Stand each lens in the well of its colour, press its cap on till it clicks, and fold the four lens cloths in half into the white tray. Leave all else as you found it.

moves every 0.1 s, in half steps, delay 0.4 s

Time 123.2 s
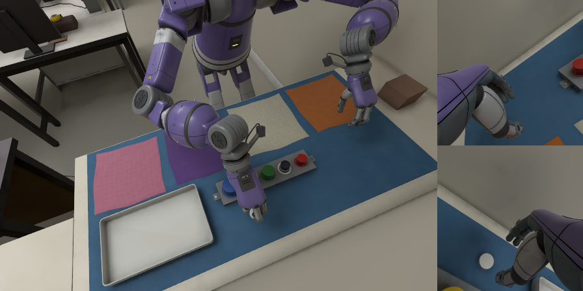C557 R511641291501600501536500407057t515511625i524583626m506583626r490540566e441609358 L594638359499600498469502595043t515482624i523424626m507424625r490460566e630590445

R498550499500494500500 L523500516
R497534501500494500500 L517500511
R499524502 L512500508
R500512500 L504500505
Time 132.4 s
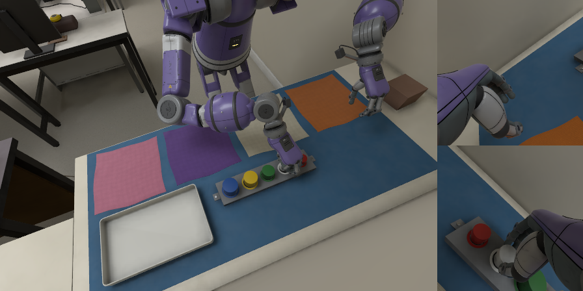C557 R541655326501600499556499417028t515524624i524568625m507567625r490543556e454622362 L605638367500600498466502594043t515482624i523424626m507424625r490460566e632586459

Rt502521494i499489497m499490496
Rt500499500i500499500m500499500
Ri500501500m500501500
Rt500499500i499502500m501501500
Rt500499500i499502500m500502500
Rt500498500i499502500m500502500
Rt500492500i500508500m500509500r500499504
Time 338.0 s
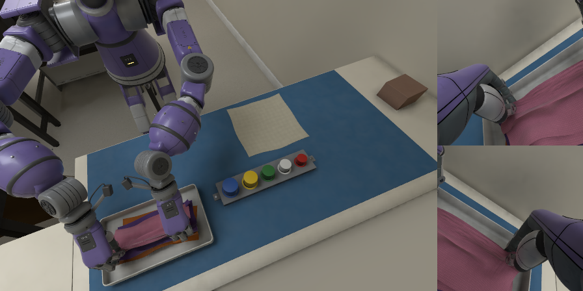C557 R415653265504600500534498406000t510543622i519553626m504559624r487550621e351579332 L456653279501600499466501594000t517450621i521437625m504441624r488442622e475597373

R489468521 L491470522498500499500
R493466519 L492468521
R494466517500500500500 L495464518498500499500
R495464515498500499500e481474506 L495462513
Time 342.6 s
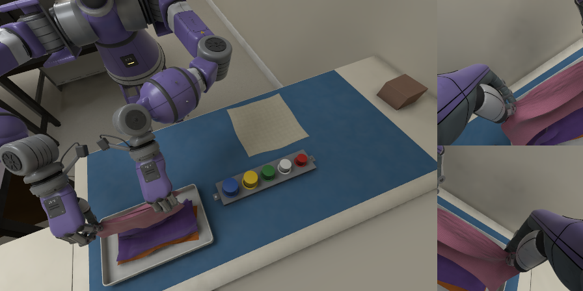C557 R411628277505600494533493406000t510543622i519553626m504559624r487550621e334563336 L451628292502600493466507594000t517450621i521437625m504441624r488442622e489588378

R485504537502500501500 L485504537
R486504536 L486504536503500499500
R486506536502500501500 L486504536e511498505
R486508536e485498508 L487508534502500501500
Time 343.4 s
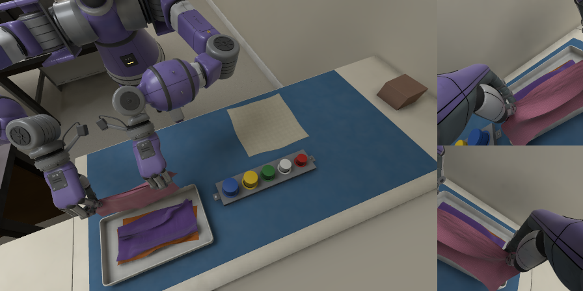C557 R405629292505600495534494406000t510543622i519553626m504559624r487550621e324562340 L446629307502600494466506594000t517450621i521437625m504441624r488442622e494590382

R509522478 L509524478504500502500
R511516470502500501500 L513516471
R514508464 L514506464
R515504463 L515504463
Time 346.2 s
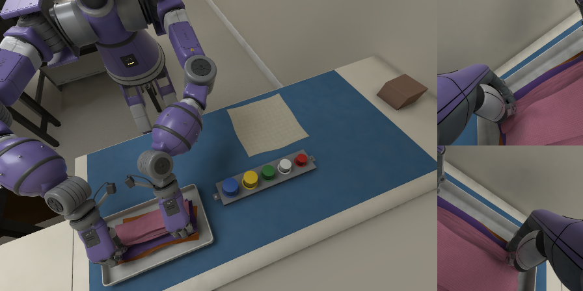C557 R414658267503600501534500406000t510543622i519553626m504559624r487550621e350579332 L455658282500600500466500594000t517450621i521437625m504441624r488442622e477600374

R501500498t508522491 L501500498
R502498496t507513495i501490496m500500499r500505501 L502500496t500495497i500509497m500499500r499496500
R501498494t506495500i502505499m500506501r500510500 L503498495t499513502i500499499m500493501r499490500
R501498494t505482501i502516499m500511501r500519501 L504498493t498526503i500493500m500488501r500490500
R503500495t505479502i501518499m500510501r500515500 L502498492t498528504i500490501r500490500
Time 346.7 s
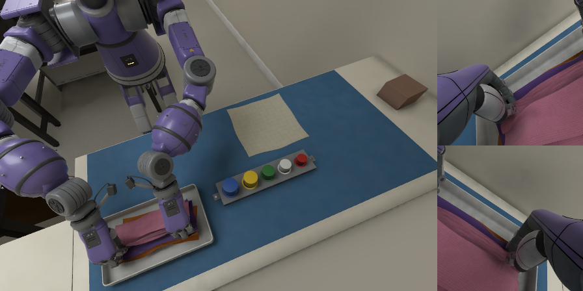C557 R414659267503600500534499406000t510543622i519553626m504559624r487550621e350580332 L455659281500600499466501594000t517450621i521437625m504441624r488442622e476600374

R505498494t502483502m500506501r500510500 L501498494t499519502i500492501m500494501
R504498493t500493501i500505500 L501498494t500507500i500497500
Rt500499500 Lt500501500
Ri500499500 L501500498
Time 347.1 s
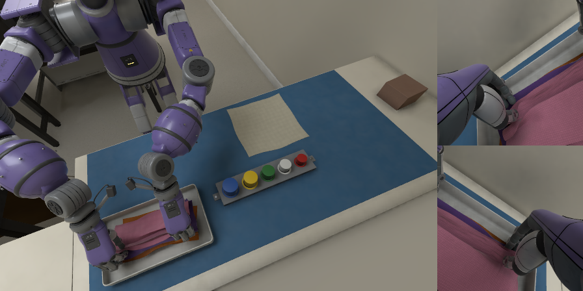C557 R415658265503600500534500406016t514533623i521562625m504567625r487565622e351580332 L456658280500600500466500594018t515466623i521434625m504433625r487433622e475600374

Rt500501500
R501500498
hold
R500500500
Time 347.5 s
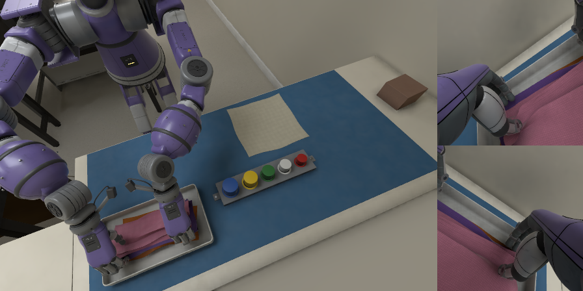C557 R415658264503600500534500406033t515523624i521571625m504570626r487571622e352580332 L456658279500600499466501594034t515478624i521428625m504429625r487428622e474600373

hold
R498498499t500497500i500503500m500503500r500503500 L500498500t500502500i500497500m500497500r500497500
R500490500t500491500i500508500m500509500r500509500 L500490500t500508500i500492500m500491500r500491500
R500480500t500486500i500513500m500514500r500514500 L500480500t500513500i500487500m500486500r500486500
R500468500t500483500i500516500m500516500r500516500 L500468500t500517500i500484500m500484500r500484500e507480495
R499458502t500485500i500515500m500515500r500515500 L500458500t500515500i500486500m500486500r500486500e511474497
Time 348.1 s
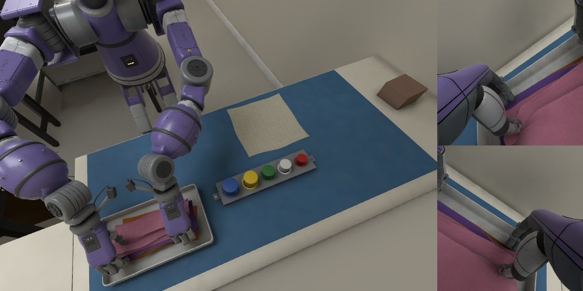C557 R415658264503600500534499406032t515523624i521571625m504570626r487571622e353580332 L456658279500600499466501594034t515478624i521428625m504429625r487428622e474600373

R502444505502502501500 L500444504
R505440516 L503442515
R511442539500502500500 L510444539500502500500
R514460565 L515460564
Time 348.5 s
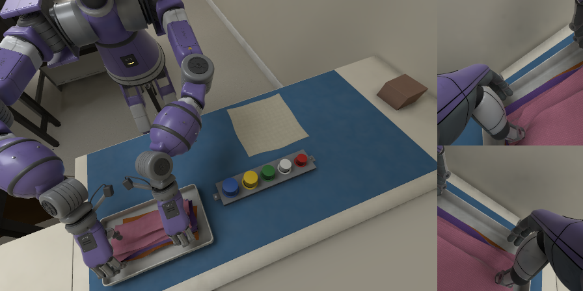C557 R415653264503600500534499406064t515508625i521586625m504587626r487587622e352578332 L456653279500600499466501594065t515493625i521413625m504413626r487412622e475598373

R518478583 L522476581
R519492590501502503500e485474503 L523492588502502501500e576500554
R520500593e494478504 L522502592
R520500589 L522502590
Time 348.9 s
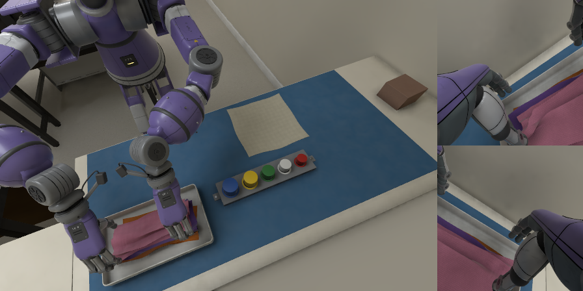C557 R417642270503600500533500406078t515501624i521593625m504594626r487594622e348571332 L457642284500600499467501594078t515500625i521407625m504407626r487406622e482593375

R519502590 L522502590502502501500
R521502591500502500500 L522502590
R521502591 L522504592
R521504591 L522506592503502499500
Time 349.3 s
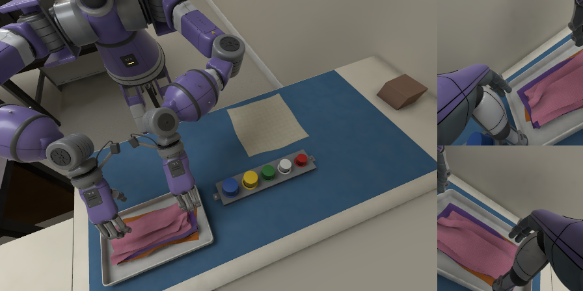C557 R421640288502600500532500405078t515501624i521593625m504594626r487594622e344566333 L462640302500600499468501595078t515500625i521407625m504407626r487406622e498593386

R521510591501502503500 L521510591e544498572
R521514591 L522514590502502501500e539494574
R520516589 L523518588e535494576
R520516589 L523520588502502501500e532494579
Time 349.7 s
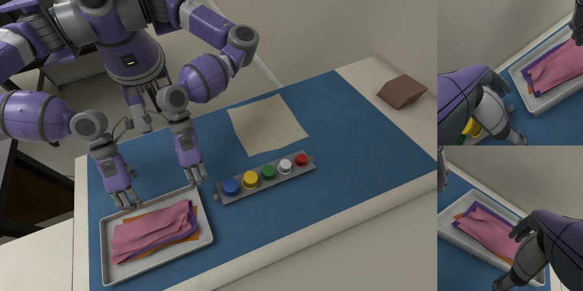C557 R425640304502600499531499405078t515501624i521593625m504594626r487594622e345565333 L466640318500600498469502595078t515500625i521407625m504407626r487406622e509594399

R517518581e552508500 L518518579
R515514568499502502500 L516514566
R511510553 L513512554
R511508544 L509510543
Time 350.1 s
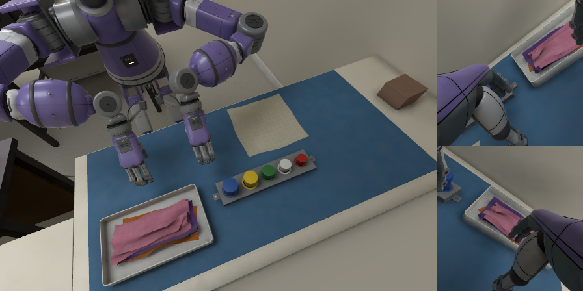C557 R429642323501600499530499405078t515501624i521593625m504594626r487594622e352566332 L471642337500600499470501595078t515500625i521407625m504407626r487406622e518594414

R507506530502500501500 L507506530
R504506522 L505504521500502500500
R501504512 L503502511
hold
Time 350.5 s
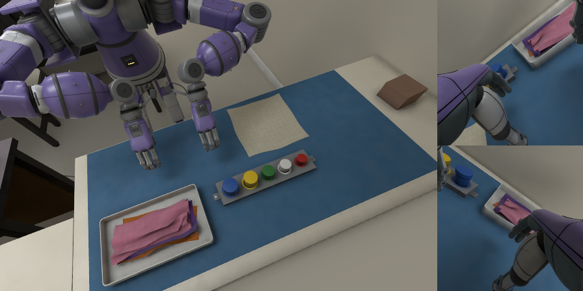C557 R432645338501600499529499404078t515501624i521593625m504594626r487594622e362567332 L475646352500600499470501595078t515500625i521407625m504407626r487406622e522593428

R500500500 L500500500
hold
hold
B500502500
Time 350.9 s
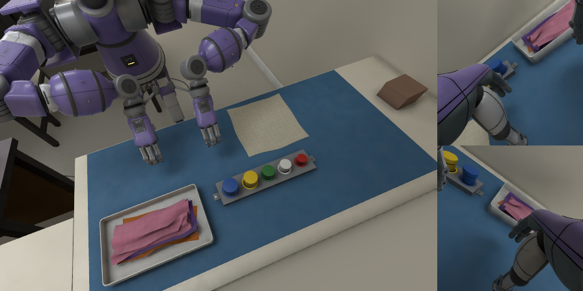C557 R433646342500600499529499404078t515501624i521593625m504594626r487594622e365569332 L476646356500600499471501596078t515500625i521407625m504407626r487406622e523592433

B500505500
B500510500
B499514500
B499518501
B499521501
B500525501
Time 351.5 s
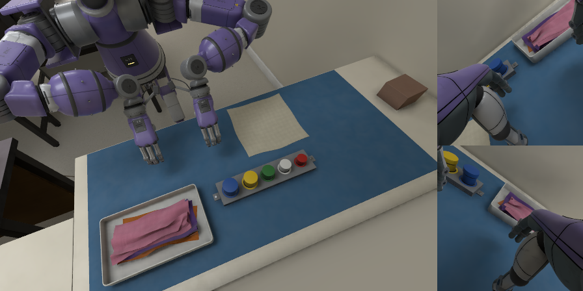C557 R434646343500600500529500404078t515501624i521593625m504594626r487594622e366569333 L476646356500600499471501596078t515500625i521407625m504407626r487406622e524592433

B499528500
B499530500
B499533501
B499536501
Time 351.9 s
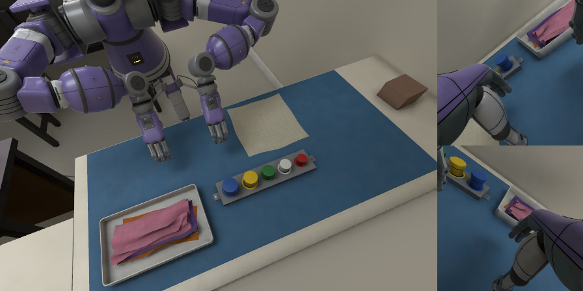C557 R439646345500600500529499404078t515501624i521593625m504594626r487594622e373569335 L482646359500600499471501596078t515500625i521407625m504407626r487406622e530592436

B499538501
B499539501
B499540501
B498540501
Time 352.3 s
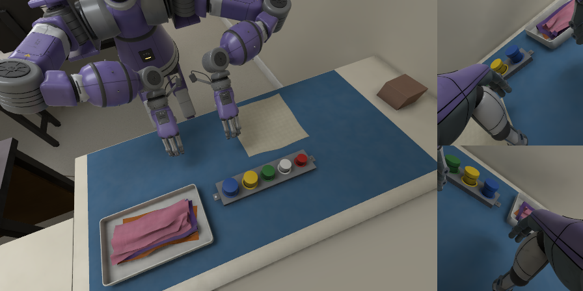C557 R450646349500600500529499404078t515501624i521593625m504594626r487594622e384569340 L493646363500600499471501596078t515500625i521407625m504407626r487406622e542592441

B498541501
B499540501
B499540501
B499538501
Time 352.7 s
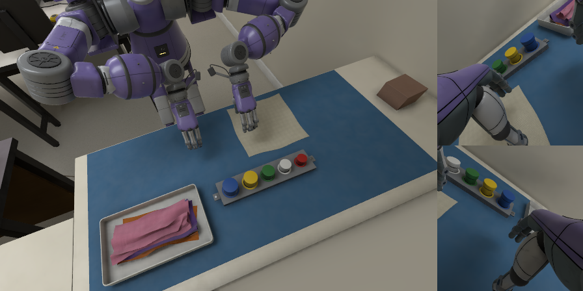C557 R467646356500600499530499404078t515501624i521593625m504594626r487594622e399569345 L510646370500600499471501596078t515500625i521407625m504407626r487406622e557592447

B499537500
B499535500
B499533501
B499531501
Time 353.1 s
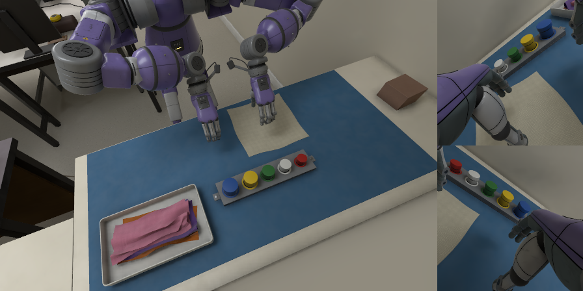C557 R483646362500600499530499405078t515501624i521593625m504594626r487594622e415569352 L525646376500600499470501595078t515500625i521407625m504407626r487406622e572592454

B499528501
B499525500
B499521501
B499518500
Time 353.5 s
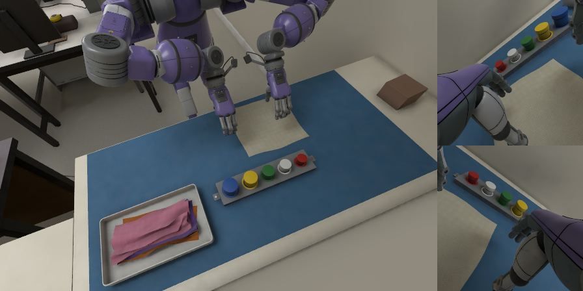C557 R496646367500600499530499405078t515501624i521593625m504594626r487594622e429569357 L538646381500600499470501595078t515500625i521407625m504407626r487406622e586592459

B500514500
B500510500
B500505501
hold
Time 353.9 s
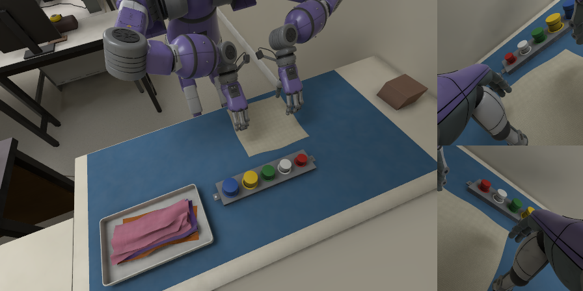C557 R506646372500600499530499405078t515501624i521593625m504594626r487594622e439569361 L548646386500600499470501595078t515500625i521407625m504407626r487406622e596592464

hold
hold
hold
hold
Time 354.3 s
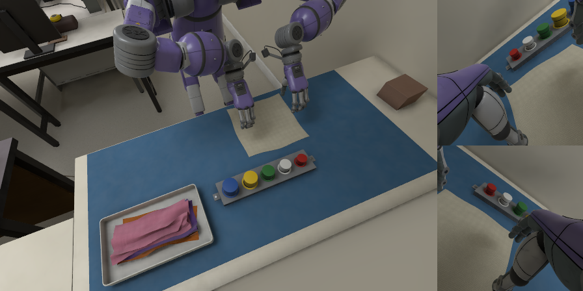C557 R511646374500600499530500405078t515501624i521593625m504594626r487594622e443569363 L554646388500600499470501595078t515500625i521407625m504407626r487406622e600592465

R500506500 L500506500
R500512500 L500512500
R500520500 L501520498
R501526498 L501526498
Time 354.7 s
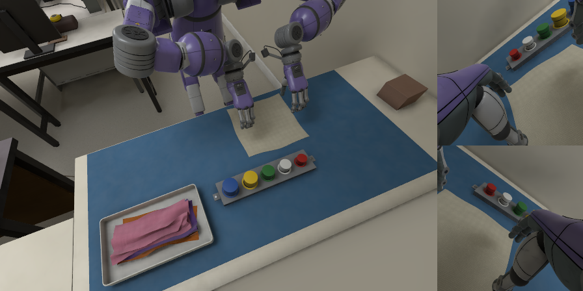C557 R511646374500600500530499405078t515501624i521593625m504594626r487594622e443569363 L553646388500600499470501595078t515500625i521407625m504407626r487406622e600592465

R501532498500502500500 L501534498500502500500
R500538500 L501538498
R500540500 L501540498
R501540498 L501538498
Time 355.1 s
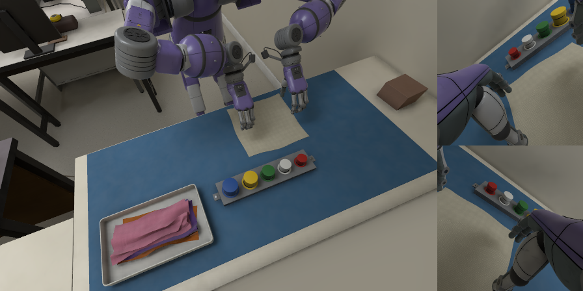C557 R511649374500600500530500405078t515501624i521593625m504594626r487594622e444570363 L553649388500600499470501595078t515500625i521407625m504407626r487406622e600593465

R501534498 L501534498500502500500
R500526500498502499500 L501526498
R500520500 L501520498
R500514500 L501514498
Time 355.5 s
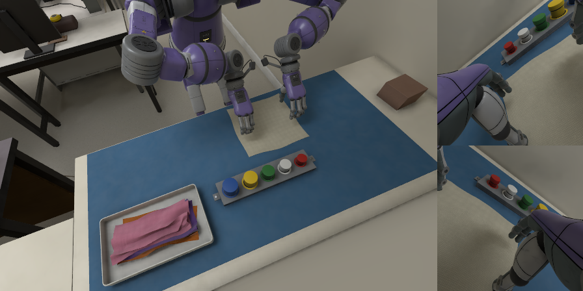C557 R511656374500600500529500404078t515501624i521593625m504594626r487594622e445575363 L554656387500600499471501596078t515500625i521407625m504407626r487406622e599596465

hold
hold
hold
R500502500 L500502500
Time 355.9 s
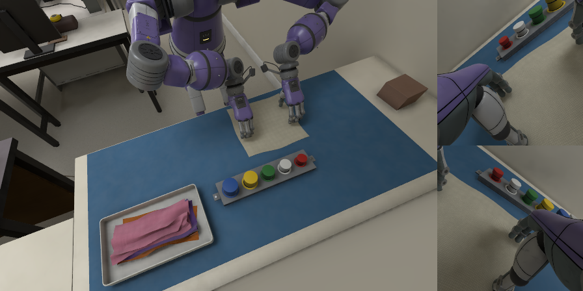C557 R511662373500600499529499404078t515501624i521593625m504594626r487594622e447580363 L554662387500600499472501596078t515500625i521407625m504407626r487406622e598598465

R500504500 L500504500
R500506500 L500506500
R500506500 L500506500
R500506500 L500506500
R500506500 L500506500
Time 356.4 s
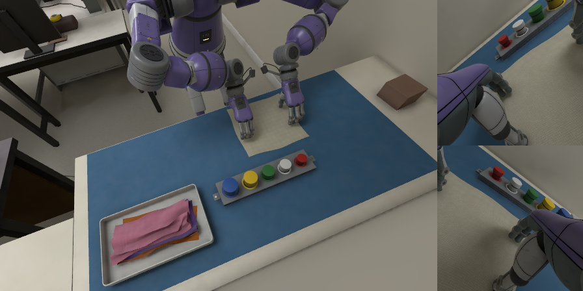C557 R511663373500600499529499404078t515501624i521593625m504594626r487594622e447580363 L554663387500600499471501596078t515500625i521407625m504407626r487406622e598599465

R500506500 L500508500
R500508500 L500508500500500500500
hold
hold
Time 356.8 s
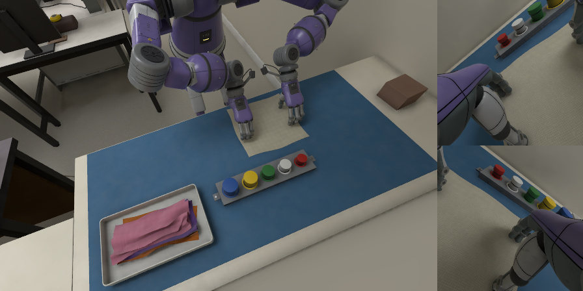C557 R511664373500600499528499404078t515500624i521593625m504594626r487594622e447581363 L554664387500600499472501596078t515500625i521407625m504407626r487406622e598599465

R500506500 Lt501499500
Rm501500500
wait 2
R500506500502500501500t500505500i500494500m500495500r500496500 Lt501494500i500506500m500505500r500504500
hold
R500506500502500501500i500494500r500496500 Li500506500r500504500
Rt500505500i500494500m500495500r500495500 L502506501502500501500t501493500i500506500m500505500r500505500
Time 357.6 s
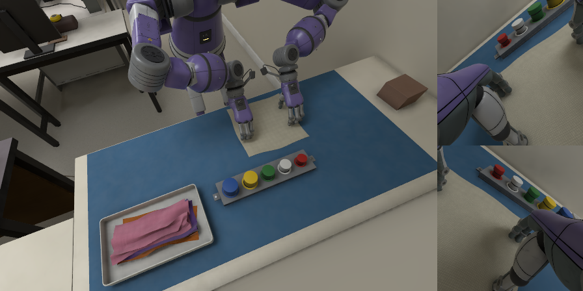C557 R511664373500600499528499404078t515500624i521593625m504594625r487594622e447581363 L554664387501600499471502596078t514501624i521407625m504407625r487406622e598600465

Rt500506500i500494500 Lt500493500i500506500
Rt500506500i500495500r500495500 Lt500493500i500505500m500501500r500505500
Rt500506500i500495500m500495500r500495500 Lt500493500i500505500r500505500
Rt500506500i500495500r500495500 Lt500493500i500505500r500505500
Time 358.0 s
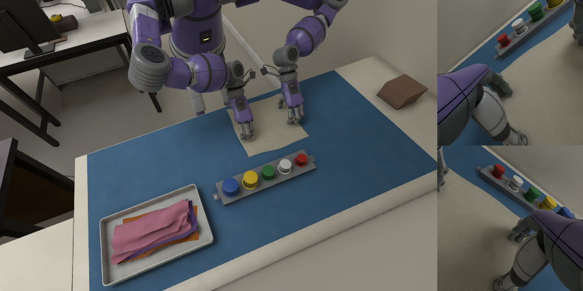C557 R511664373500600499528499404073t515502624i521587625m504593625r487590622e447581363 L554664387500600499472502596074t515499624i521413625m504407625r487410622e598600465

Rt500506500i500495500m500495500r500495500 Lt500492500r500505500
Rt500507500i500495500m500495500r500495500 Lt500493501i500505500r500505500
Rr500495500 Lt500493501r500505500
Rt500507500i500495500m500495500r500495500 Lt501498500i500505500r500505500
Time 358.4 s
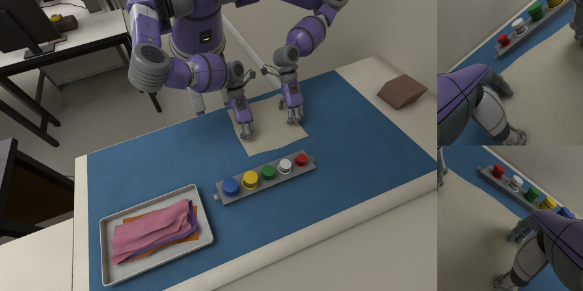C557 R511664373500600499528499404068t515504624i521583625m504592625r487584622e447581363 L554664387500600499472501596068t515495624i521416625m504408625r487416622e598600465

Rm500495500r500495500 Lt501499500i500505500r500505500
R500508500t500507500i500495500r500495500 Li500505500r500506500
Ri501500500m500495500r500494500 Li500505500r500506500
R499506502t501502500r500494500 Li500505500r500506500
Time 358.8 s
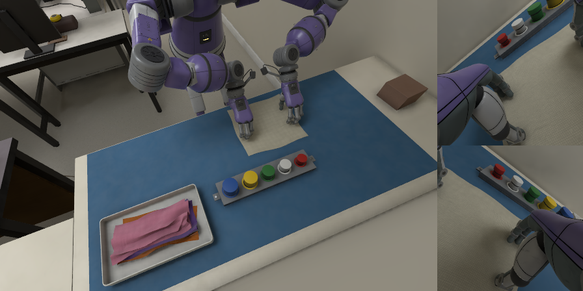C557 R512664373500600499528499404062t515507624i521581625m504588625r487577622e447581363 L554664387500600499472501596063t514492624i521419625m504408625r487423622e598600465

Rm500495500r500494500 Lr500506500
Rr500494500 Li500505500r500506500
Rm500499500r500494500 Lr500506500
Rt501511500i500495500m500498500r500512500 Lr500506500
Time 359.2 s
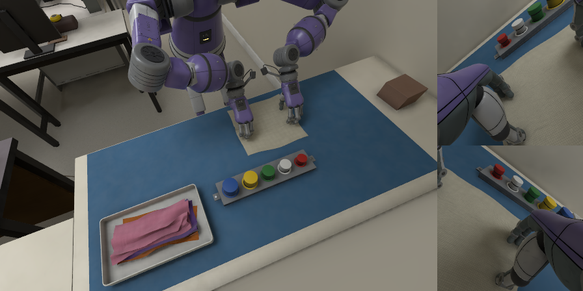C557 R512664373500600499528499404059t514509624i521580625m504586625r487570622e447581363 L554664387500600499472501596063t515493624i521421626m504408625r487430622e598600465

Rt501520499i500490499m500495500 Li500506499r500506500
Rt502527496i499486498m500492499 Lt501493500i500504499m500502500r500483500
Rt502525496i499487498m500491499r500503500 Lt501484499i499509498m500505500
Rt502520495i500490498m501489499r500495500 Lt502475497i499512498m500508500
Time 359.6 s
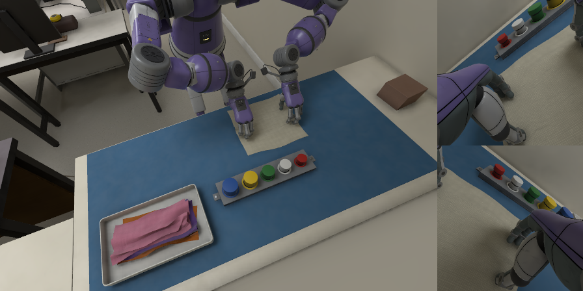C557 R512664373500600499528499404059t515509624i521580625m504586625r487563622e447581363 L554664386500600499472501596063t515493624i521421626m504408625r487437622e598600465

Rt501510498i500492499m500489500r500493500 Lt502474497i499512499m500509500r500496499
R498506504t500506498i500493499m500489499r500493500 Lt502478496i500510498m500511499r500503500
Rt500504499i500494499m500490499r500494500 Lt500486497i500509498m501513499r500507500
R498508504t500504499i500495499m500490499r500495500 L498506504t500491498i500508498m501512499r500508500
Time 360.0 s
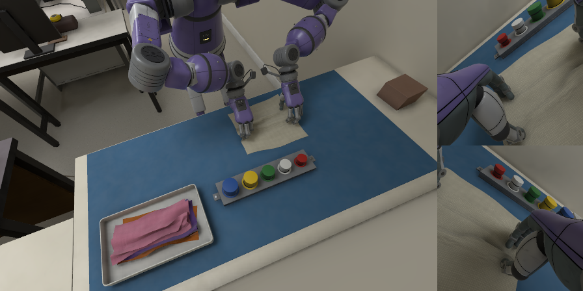C557 R512665373500600499528500404025t516534621i520566624m504582624r487577622e447581363 L554664387500600499472501596056t515489624i521428624m504409625r487424622e598600465

Rt500504499r500496500 L498506504t500494499i500507500m500511500r500507500
Rt500505499i500496499m500491499r500496500 Lt500495499i500506500m500509500r500505500
Rt500505499 L500508504t500495499i500507499m500509500r500505500
Rt500505498i500496499m501492499r500497500 L500508504t500494498i500507498m500510499r500505500
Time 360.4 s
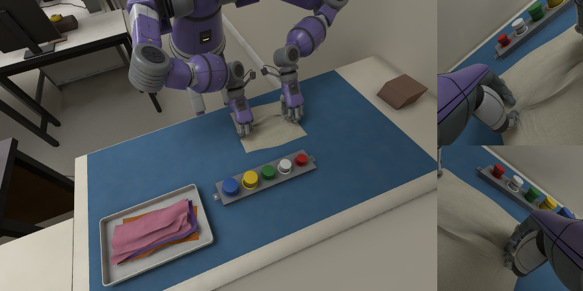C557 R512665373500600499528499404009t517542619i521558622m504574624r487568622e447581363 L554664386500600499472502596019t517463620i520440622m504418624r487427622e598600465

Rt500506498i500495499m501492499 Lt500493498i500507498r500504500
R498506504r500498500 Li500508498m500509499r500503500
R498506504t500506498i500495499 Lt500492498m500508499r500503500
Rt500507498i499494498m500493499r500498500 Li499509497m500508499r500503500
